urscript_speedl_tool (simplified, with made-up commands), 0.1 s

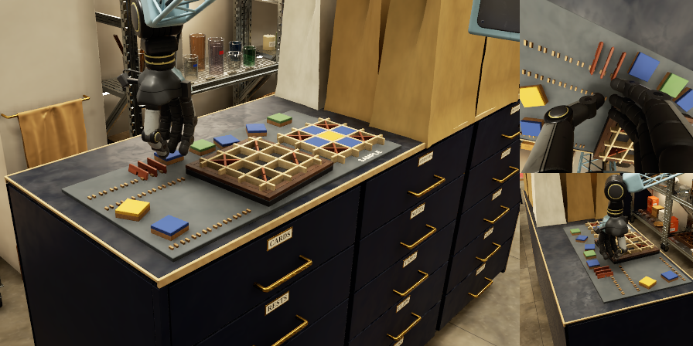R -188 489 1172, 3 100 4, 41 -5 91, 7, tips 0 -15 175, 30 15 178, 0 15 178, -30 15 178. Base. Camera 574, 1 42 91, 100 -2 0

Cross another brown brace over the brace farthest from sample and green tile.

speedl(in_tool([0.157, -0.096, 0.020, -0.18, -0.08, 0.80]), a=5)
rq_move(245)
set_thumb([0.000, 0.038, -0.017])
set_index([0.000, -0.026, -0.006])
set_middle([0.000, -0.025, -0.006])
set_ring([0.000, -0.026, -0.006])
set_base([0.000, 0.000, 0.00])
